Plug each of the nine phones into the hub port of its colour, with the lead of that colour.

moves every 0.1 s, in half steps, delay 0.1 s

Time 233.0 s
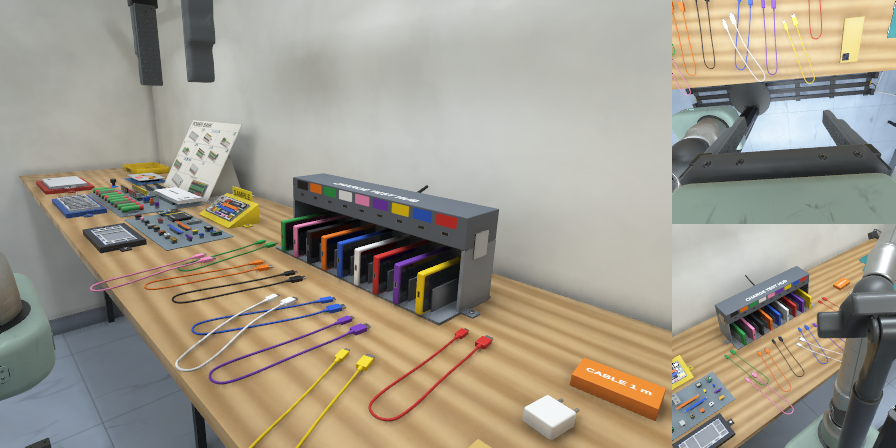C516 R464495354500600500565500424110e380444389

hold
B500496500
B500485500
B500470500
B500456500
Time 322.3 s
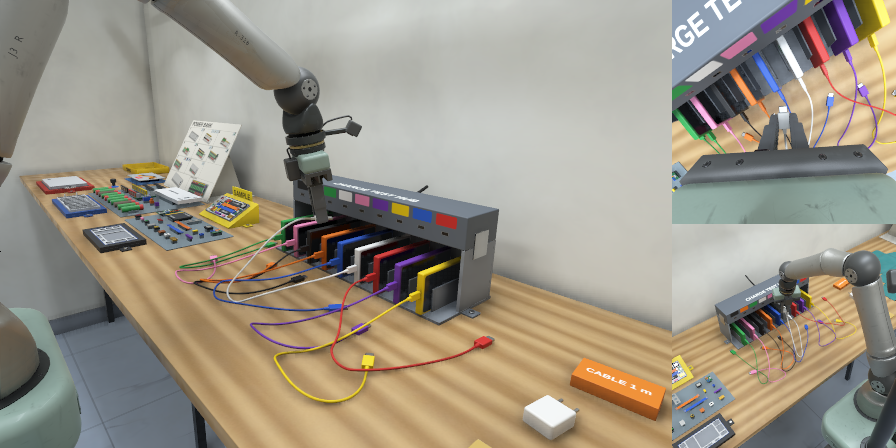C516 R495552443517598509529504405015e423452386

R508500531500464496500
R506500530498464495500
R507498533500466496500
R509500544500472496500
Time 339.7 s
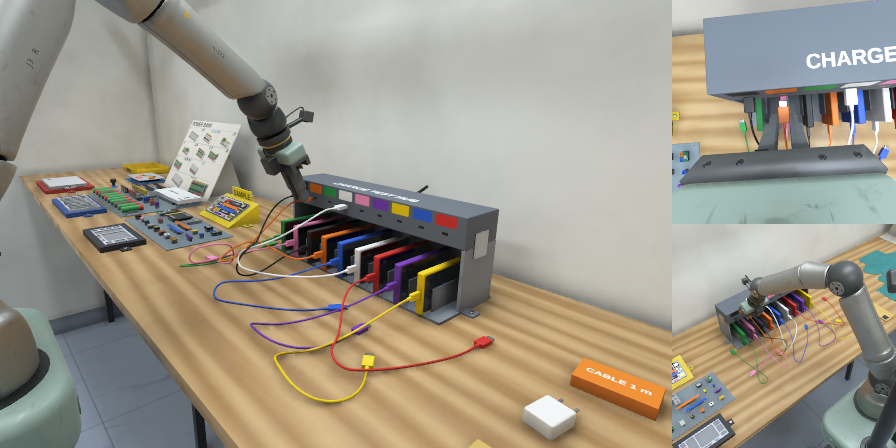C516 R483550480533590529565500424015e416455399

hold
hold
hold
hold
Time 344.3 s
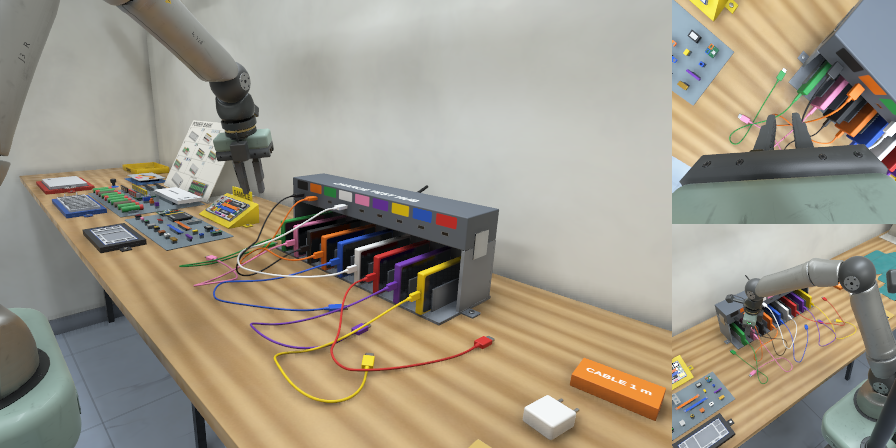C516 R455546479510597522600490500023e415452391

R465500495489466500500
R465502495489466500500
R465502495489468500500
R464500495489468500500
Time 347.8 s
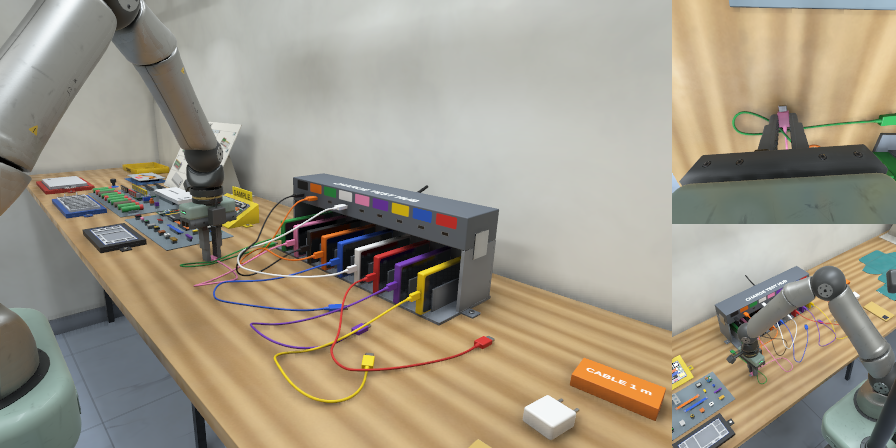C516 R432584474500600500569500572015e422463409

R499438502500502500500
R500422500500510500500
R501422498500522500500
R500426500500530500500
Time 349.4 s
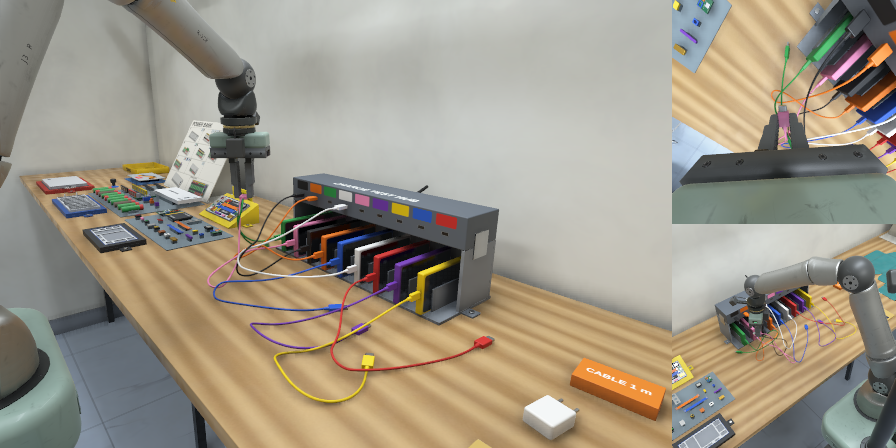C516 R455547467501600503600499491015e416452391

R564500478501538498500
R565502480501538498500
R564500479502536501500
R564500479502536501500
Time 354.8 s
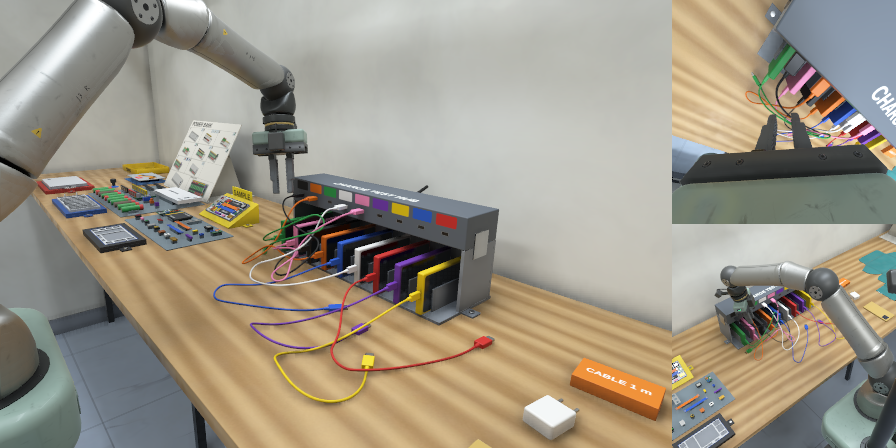C516 R472546478507597477600492495020e427468412

R453500529487466501500
R454506530489468502500
R457516528488468504500
R467532524486466503500
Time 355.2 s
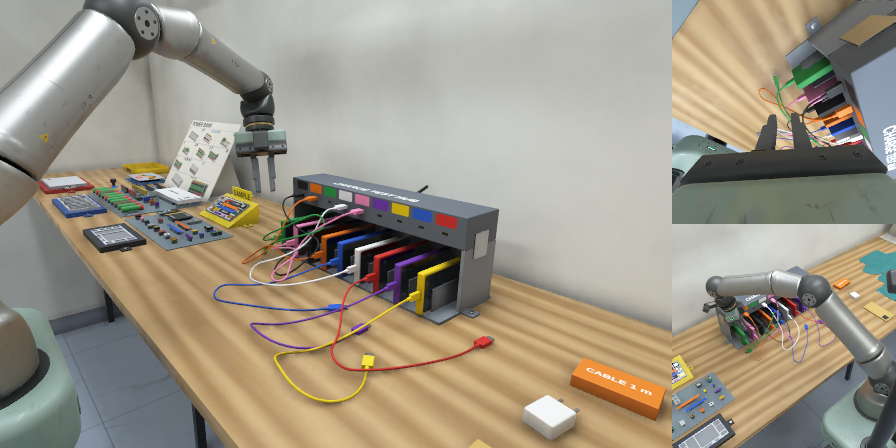C516 R461547484512595470598495521020e424472418

R478546519487466501500e485526533
R485556518489470502500e488528532
R487560517493476502500e494530528
R489556517496486500500
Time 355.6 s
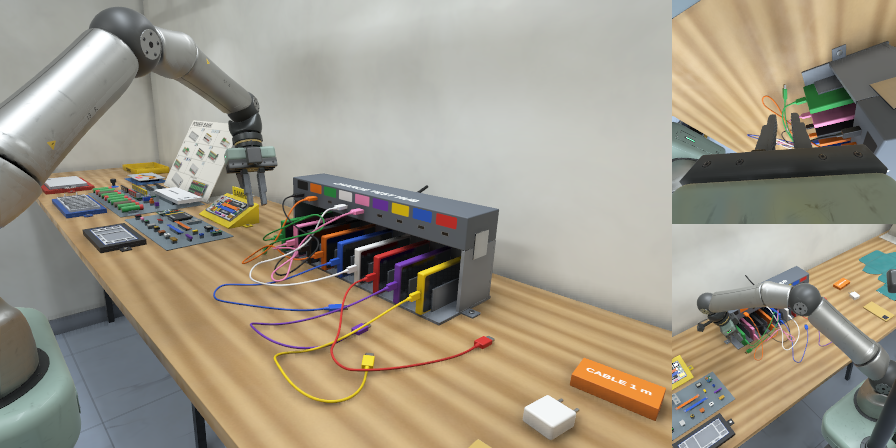C516 R456558488518592464590499544020e421478425

R488546515
R493526508
hold
R500500500
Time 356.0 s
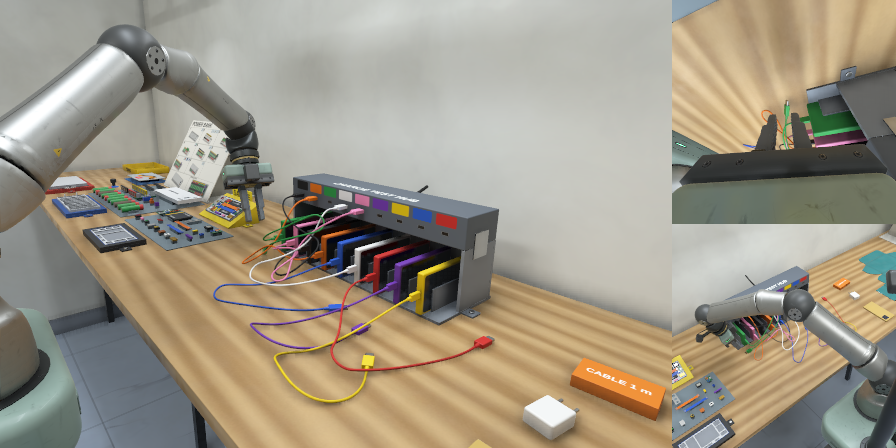C516 R454566491520591464588500547020e420483429

hold
R503504499498500499497
R511522489489504496500
R519542479480506490500
R523556468480506490500
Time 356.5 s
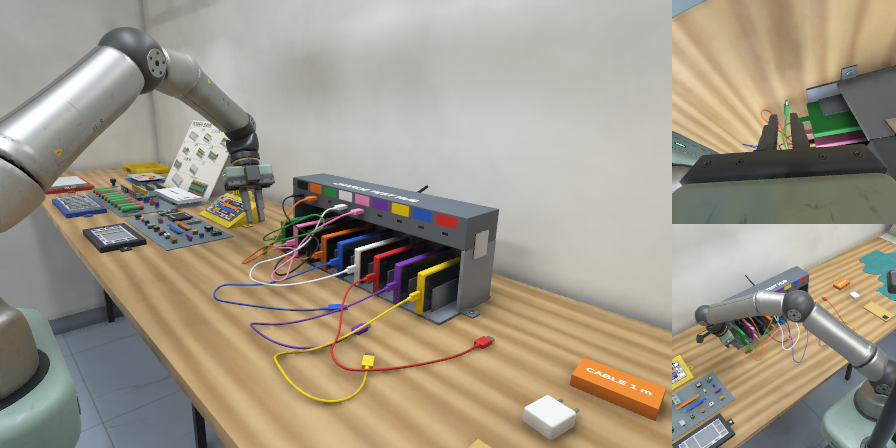C516 R455568490520590461589500546017e421485431

R522558464488504493500
R519550467493502495500
R511534476
R505516487
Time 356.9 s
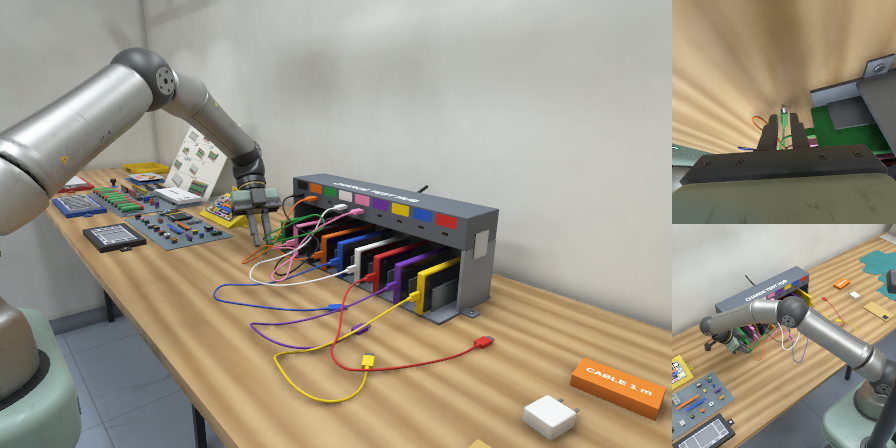C516 R460580483524584451590500543017e422491434

hold
hold
R499500502500500500483
hold
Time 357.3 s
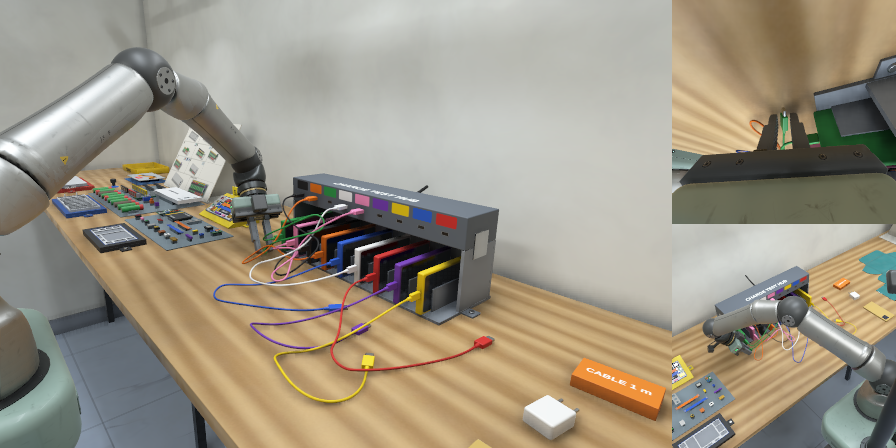C516 R461582481524584451590500544017e422490434

hold
hold
hold
hold
R489496517503498503500
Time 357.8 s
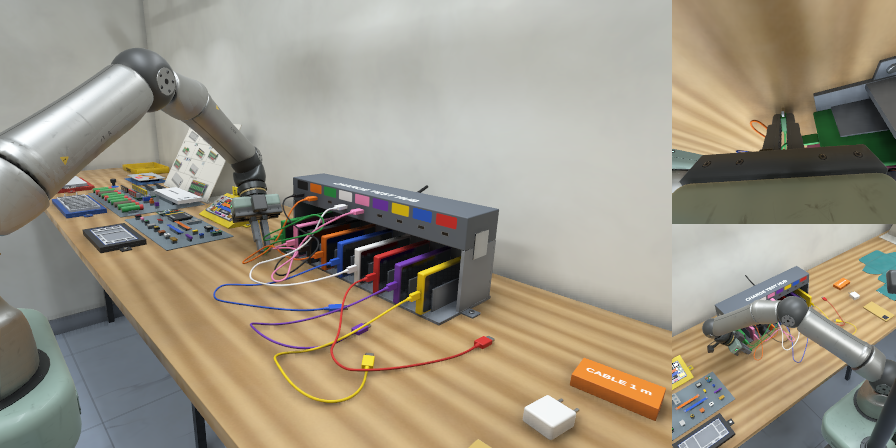C516 R461582481524584451590500544007e422491434

R480494535508494507500
R470496540517490511500
R465498536526488516500
R460498532530486518500
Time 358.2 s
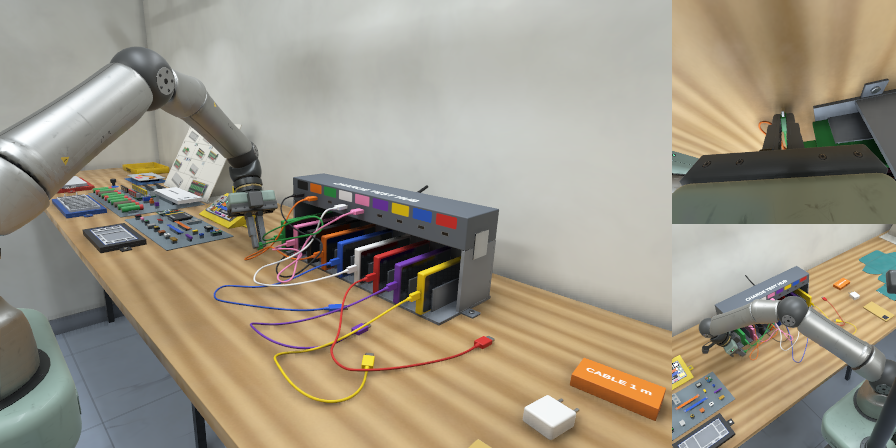C516 R456581488521589460587501548007e422490434

R455500528530484518500
R452498524528484517500
R455496523528484517500
R457498522524486516500
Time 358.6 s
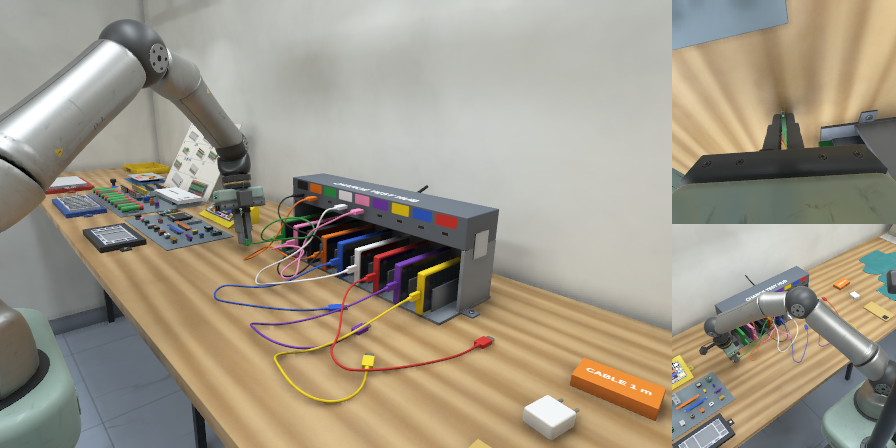C516 R445581495511598485580501560007e423480426

R461498517518490513500
R484504502510496508500
R505510487
R515514484502500501500
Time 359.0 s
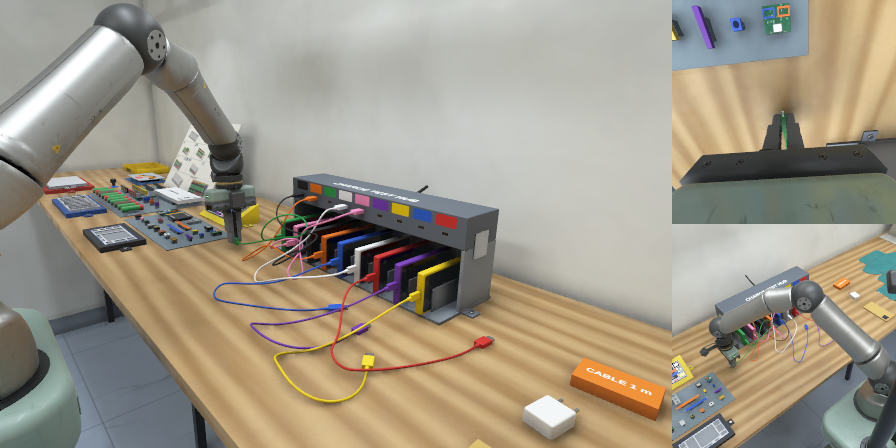C516 R441581496505600493577500564007e424477423

R512514485
R507508492
hold
hold
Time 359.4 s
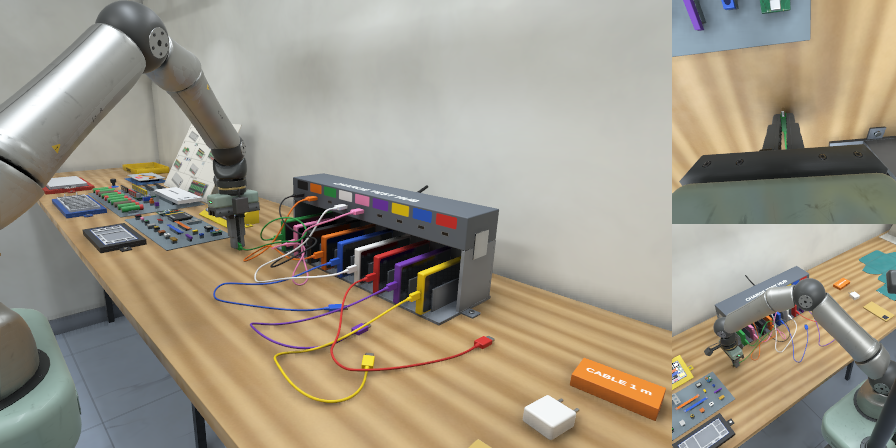C516 R443583493505600494577500564007e425476422

hold
R500500500500500500516
hold
hold
hold
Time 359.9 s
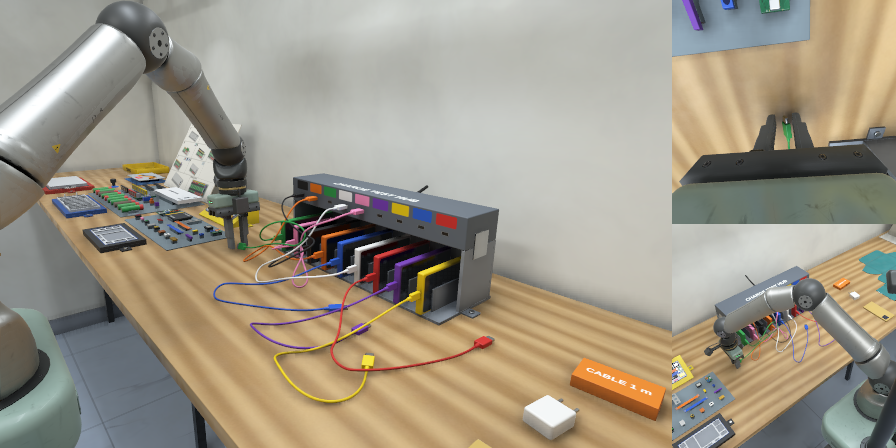C516 R443583493505600494577500564023e425476422

hold
R500496500506500507500
R500494500513500511500
R503494499
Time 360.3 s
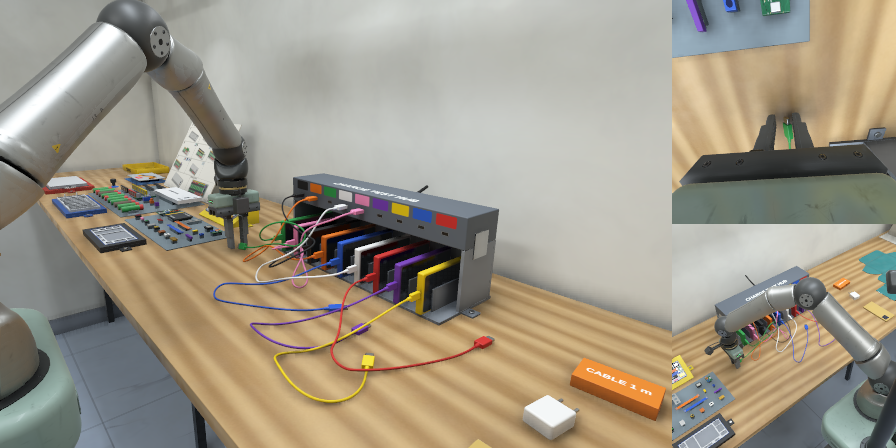C516 R443583493501600499577500564023e428475419

hold
hold
hold
hold
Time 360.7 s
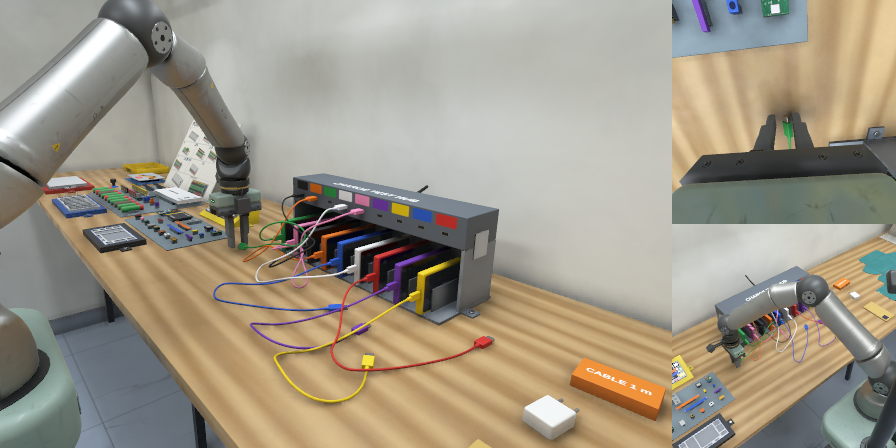C516 R443582493500600500577500564023e428475419

R515498489500498500500
R529496481500496500500
R528498489
R516500504
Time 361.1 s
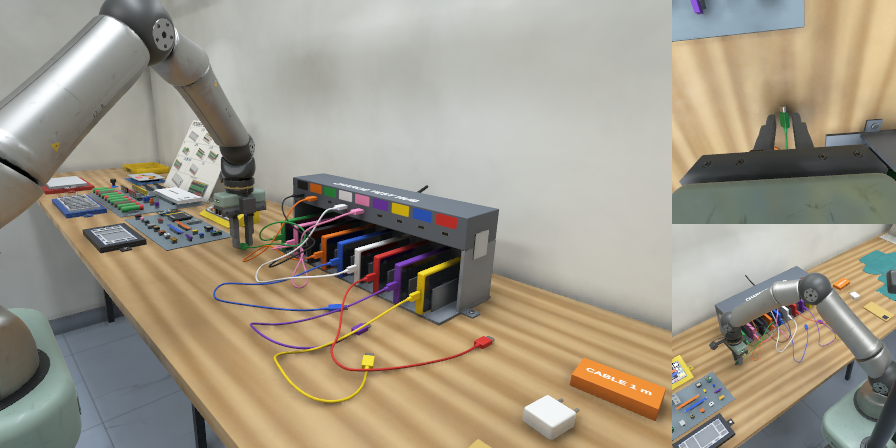C516 R447582491500600500576500565023e429474417

R510502508
R509502505
R505502504
hold
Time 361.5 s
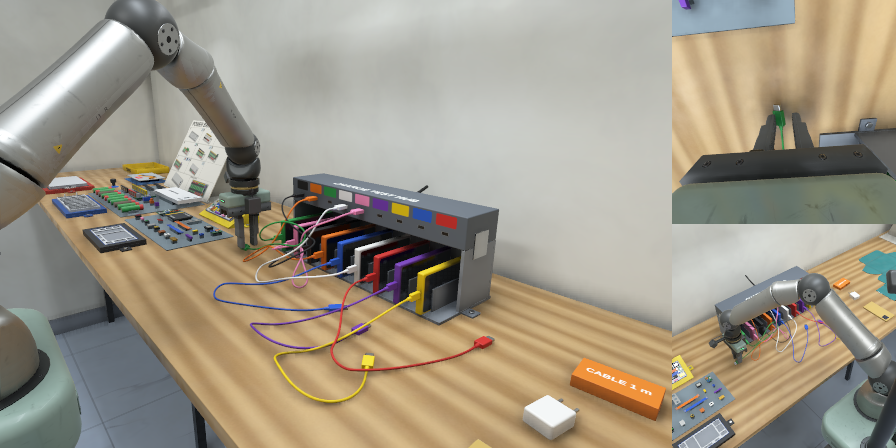C516 R449582492500600500576500565023e431475418

R497502497
R493502495
R495506496
R498512499
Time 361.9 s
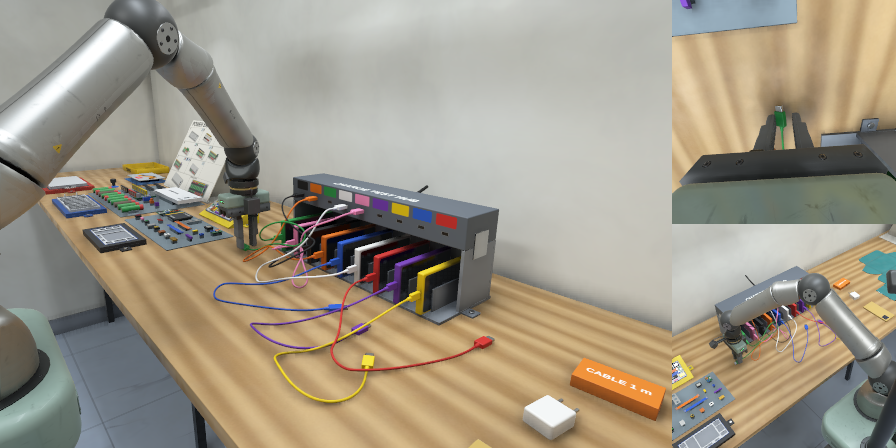C516 R448582492500600500576500565023e431475418

hold
hold
R500500500
hold
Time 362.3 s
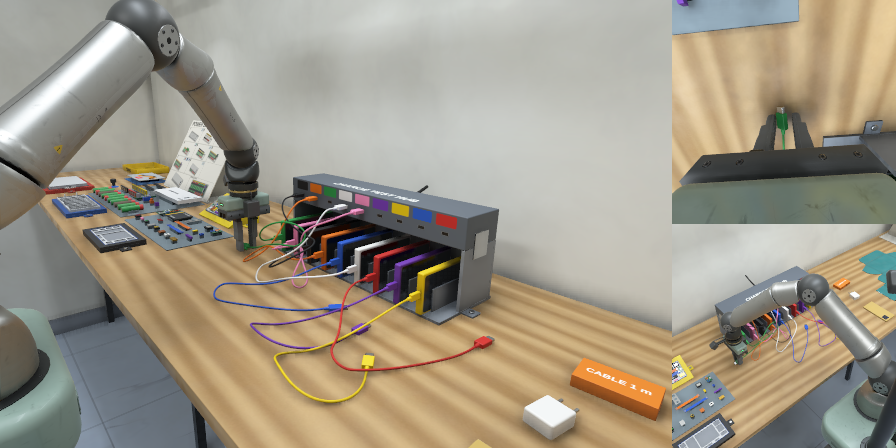C516 R448584492500600500576500565023e431476418

hold
R500498500511500489500
R498496499520500476500
R496492499524500471500
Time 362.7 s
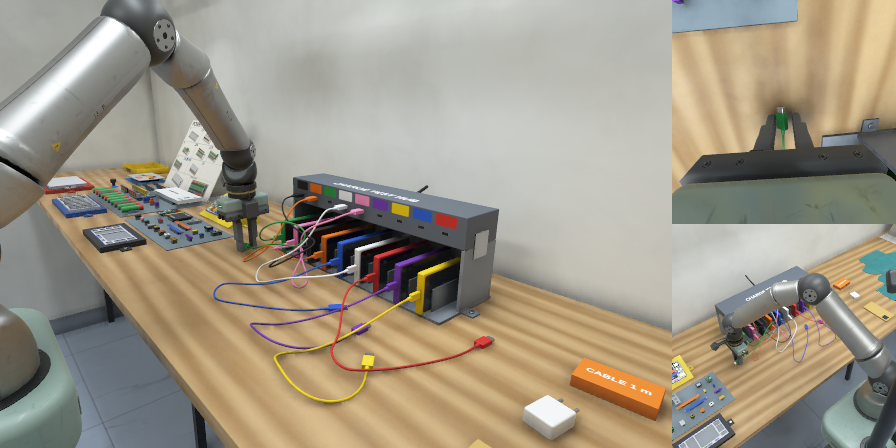C516 R448584492506600505576492565023e429474417

R498494499523500473500
R499496497523500473500
R498496499523500474500
R497498501515500484500
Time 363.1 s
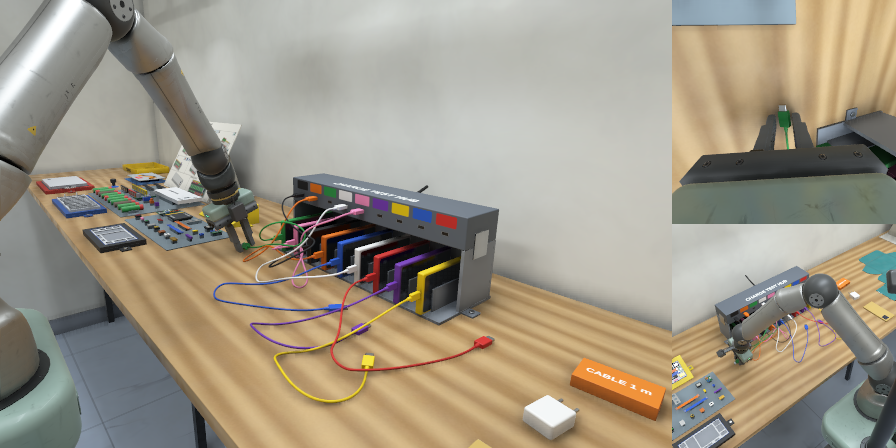C516 R448583491526594523571465561023e417466415

R500500500
hold
hold
hold
R500502500500500500492
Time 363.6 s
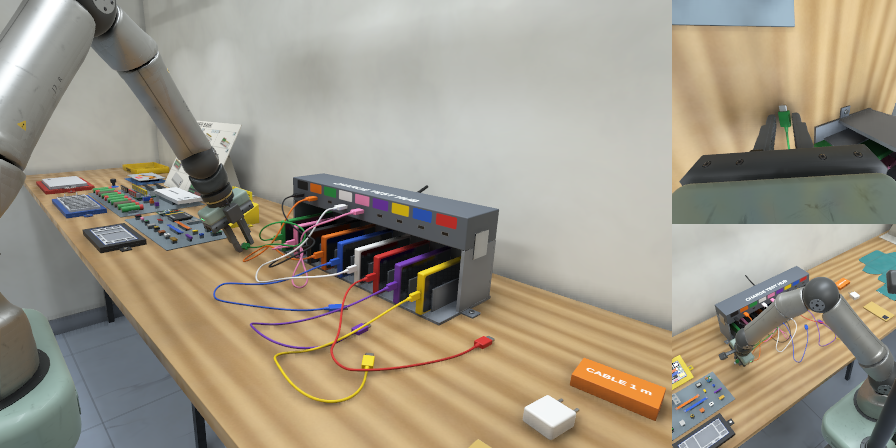C516 R447582492531591527570459559023e410465415

hold
hold
hold
hold
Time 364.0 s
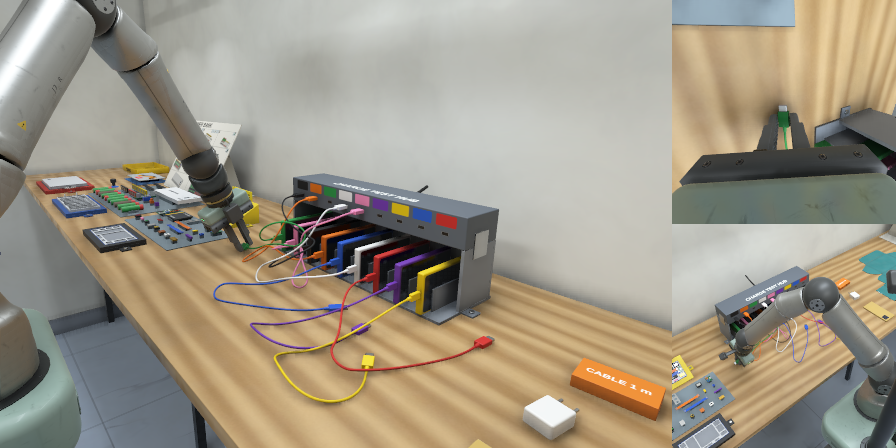C516 R447582491531591527569459559017e410465415

hold
R504506501489500511500
R505510504479500522500
R507512505476500529500
R505512504476500529500
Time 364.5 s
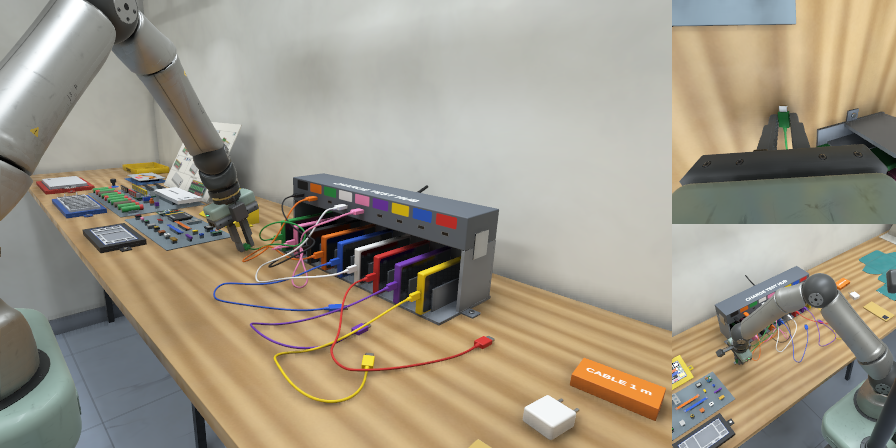C516 R448583492521596517573473563017e418467415

R505512504477500527500
R505510504480500524500
R503508503488500515500
R501506503496500505500
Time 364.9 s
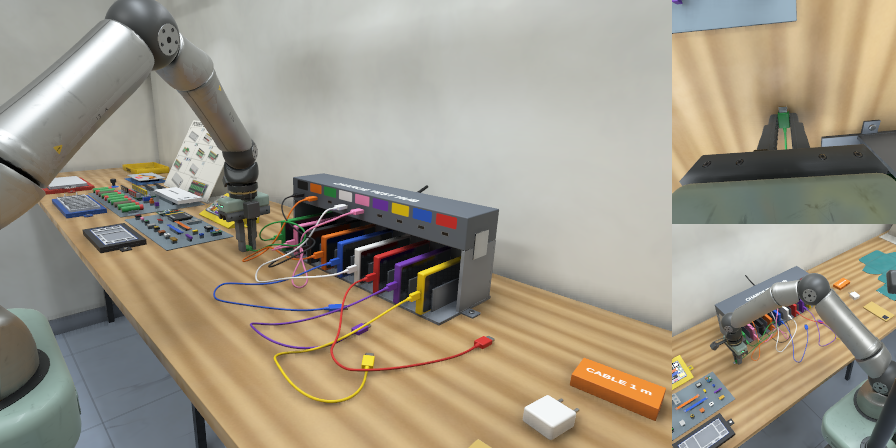C516 R449584492500600500576499565016e431475418

R501506503
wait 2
R502504501501500498492
R500500500501500498492
R500500500500500500492
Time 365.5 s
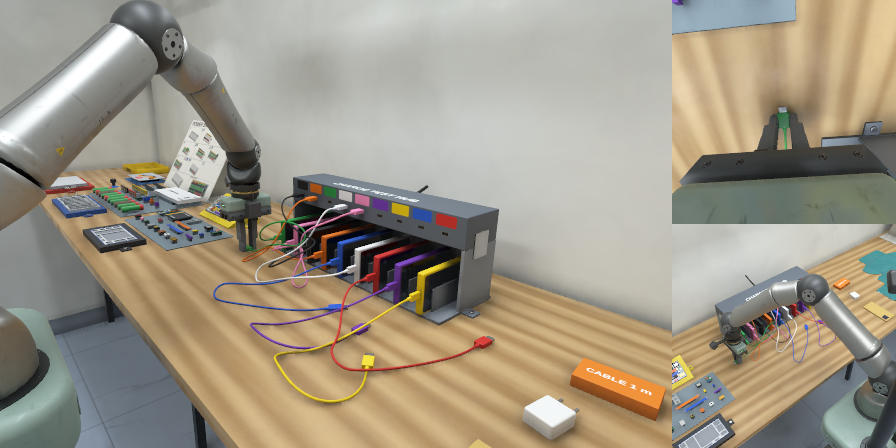C516 R449585492500600500576500565016e432477419

hold
hold
R500472500
R500444500500504500500
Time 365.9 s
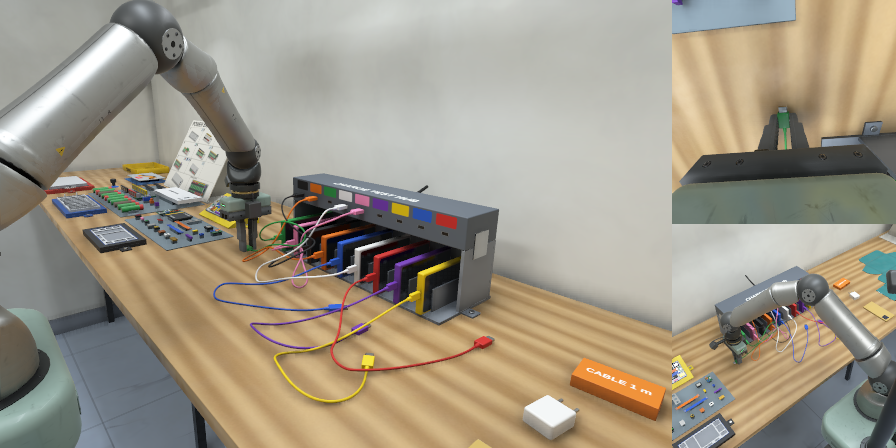C516 R449584492500600499576501565015e432477418

R500438500500516500500
R500446500500528500500
R503452499500534500500
R508454497500536500500
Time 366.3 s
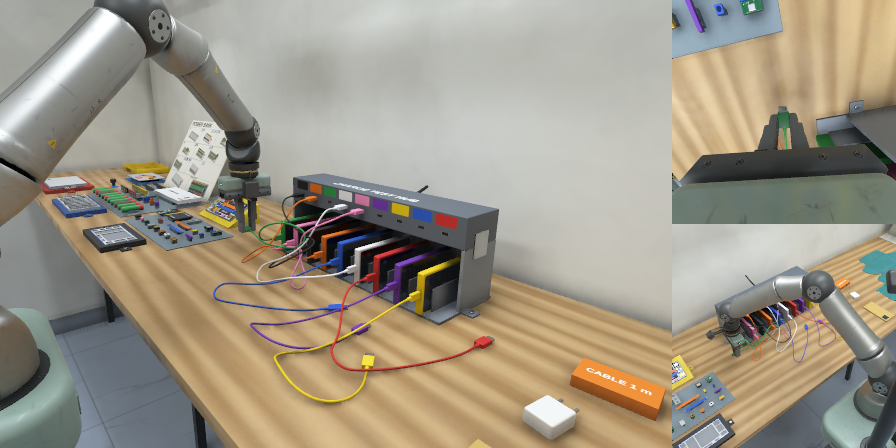C516 R449571492500600500585500553015e429471415

R513456494500536500500
R516458491500536500500
R521460491500536500500
R523462490500536500500
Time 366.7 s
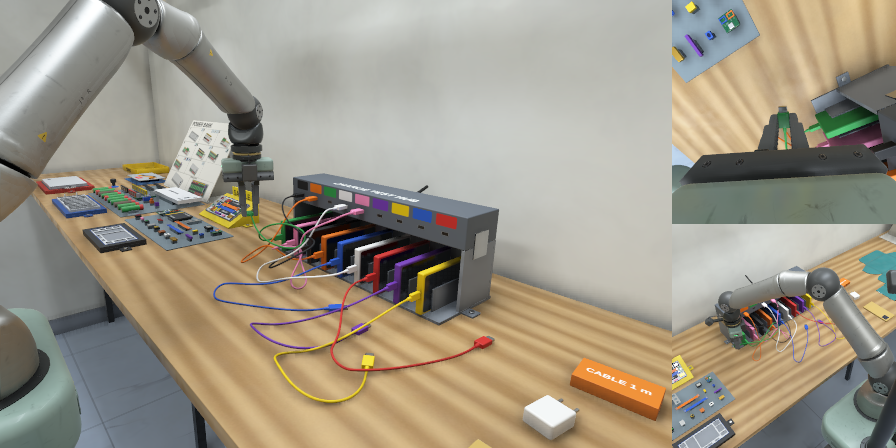C516 R452562491500600500596500528015e427468412

R524462488500536500500
R527462487500536500500
R527464487498536499500
R529466485498536499500
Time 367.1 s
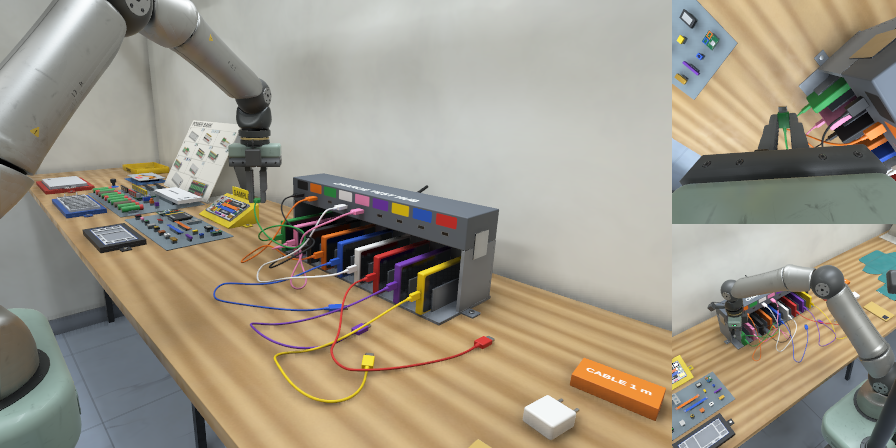C516 R458552488500600500600500497015e426465408

R532472484500536500500
R536478479500538500500
R538486478500536500500
R539492476500536500500
